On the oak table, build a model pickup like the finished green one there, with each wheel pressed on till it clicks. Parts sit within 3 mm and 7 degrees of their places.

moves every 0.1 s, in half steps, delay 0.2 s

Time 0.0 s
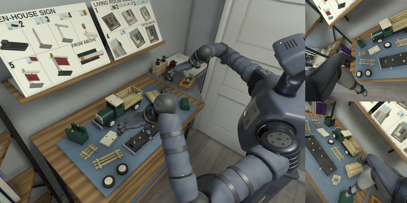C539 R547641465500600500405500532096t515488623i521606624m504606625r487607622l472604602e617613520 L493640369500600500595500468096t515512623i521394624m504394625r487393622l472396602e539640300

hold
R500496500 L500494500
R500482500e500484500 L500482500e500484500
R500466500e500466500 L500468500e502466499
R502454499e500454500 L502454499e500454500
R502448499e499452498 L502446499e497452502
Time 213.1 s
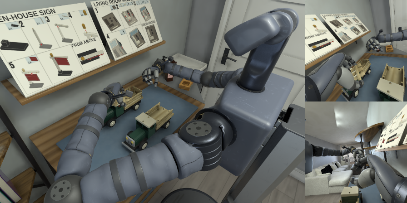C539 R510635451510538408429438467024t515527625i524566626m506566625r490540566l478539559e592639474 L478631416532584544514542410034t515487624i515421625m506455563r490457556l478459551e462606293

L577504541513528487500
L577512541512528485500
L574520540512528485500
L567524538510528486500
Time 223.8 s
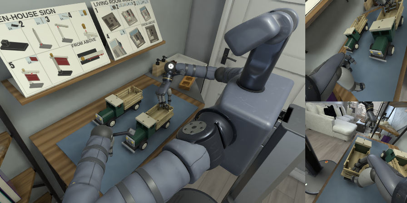C539 R534674456526592471431497427016t515531625i523563626m507562625r490541561l478540555e613634480 L463669375500600501523501403047t515496624i515411626m506456574r490460566l478461559e473604273

Rr500500502
Rr500500502
hold
R501498502 L498498497500498500500
R499492503 L492494488500494500500
R496482505e498486508 L483488473500488500500
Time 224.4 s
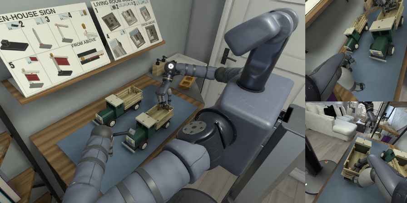C539 R534674456526592471431497427016t515531625i523563626m507562625r490540566l479539559e613634480 L463669375500600501523501403047t515496624i515411626m506456574r490460566l478461559e473604273

R494470509501502502500 L472484456500480500500
R497464514501506502500 L464484447500476500500
R506464517504512502500 L461488444500476500500
R518470524505520504500 L467494452500478500500
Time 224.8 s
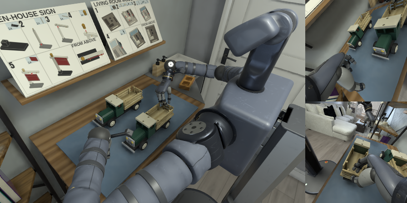C539 R533670458525592471431497428016t515531625i523563626m507562625r490540566l479539559e613631482 L459666368500600501534501406047t515496624i515411626m506456574r490460566l478461559e478599267

R529476526508526505500 L478498466500484500500
R535484528509530506500t500492499i501507499m500508500 L488500482498492501500
R537490528509532506500t500484499i501516499m500516500
R537492528509534503500t500479500i501521500m500521500
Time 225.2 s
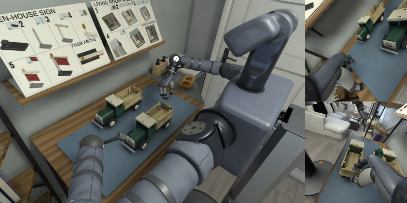C539 R536664462519594472422497438016t515531625i523563626m507562625r490540566l479539559e621628483 L453665360500600501546501411047t515496624i515411626m506456574r490460566l478461559e482596262

R536492527509534503500
R538494526509532503500
R539496527509532503500 L500500500
R537496528511532502500
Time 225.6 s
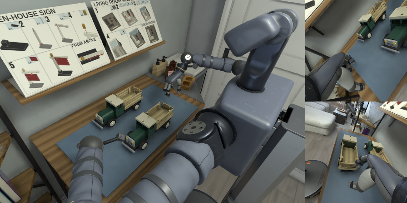C539 R543662469509596475409498459055t515512624i524582626m507582625r490540566l479539559e638622482 L452665359500600500547500412047t515496624i515411626m506456574r490460566l478461559e482595262

R536498527510532501500
R536500527510532501500
R536502527512532500500
R536502527512532500500
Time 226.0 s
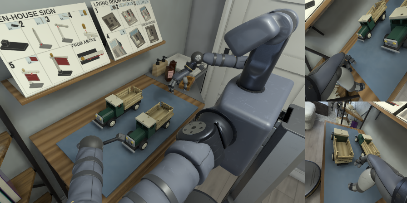C539 R551661475502598481402499482060t515509625i524584626m507584625r490540566l479539559e652613478 L452665359499600500547500412047t515496624i515411626m506456574r490460566l478461559e482595262

R536506527511532498500
R536508527511532498500
R535508525511532498500
R534510523511530498500
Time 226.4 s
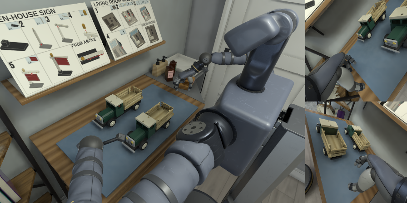C539 R559662481499599490400500507060t515509625i524584626m507584625r490540566l479539559e661603474 L452665359499600500547500412047t515496624i515411626m506456574r490460566l478461559e482595262

R531510523509528496500
R524508518508524497500
R516506514506518498500
R509504506502510499500
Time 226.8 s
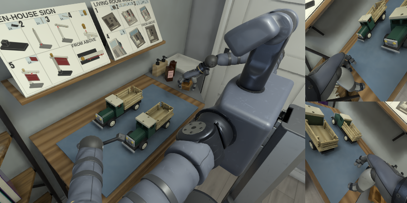C539 R566664487499600497404500529060t515509625i524584626m507584625r490540566l479539559e666595470 L452665359499600500547500412047t515496624i515411626m506456574r490460566l478461559e482595262

hold
R501500502
hold
hold
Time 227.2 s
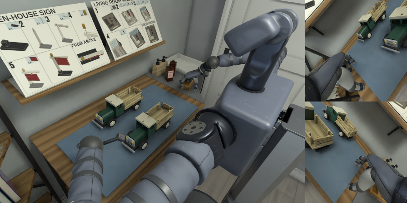C539 R569665489500600500407500537060t515509625i524584626m507584625r490540566l479539559e667593469 L452665359499600500547500412047t515496624i515411626m506456574r490460566l478461559e482595262

hold
hold
hold
hold
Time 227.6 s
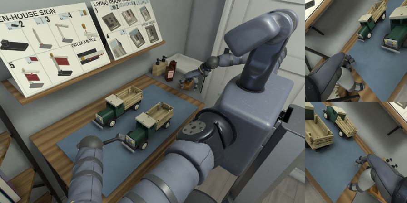C539 R569665489500600500407500537060t515509625i524584626m507584625r490540566l479539559e667593469 L452665359499600500547500412047t515496624i515411626m506456574r490460566l478461559e482595262

hold
hold
hold
hold
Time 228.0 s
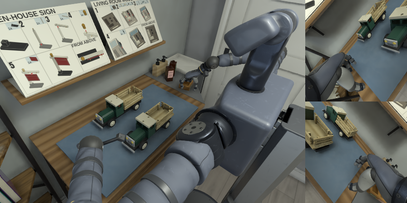C539 R569665489500600500407500537060t515509625i524584626m507584625r490540566l479539559e667593469 L452665359499600500547500412047t515496624i515411626m506456574r490460566l478461559e482595262

done
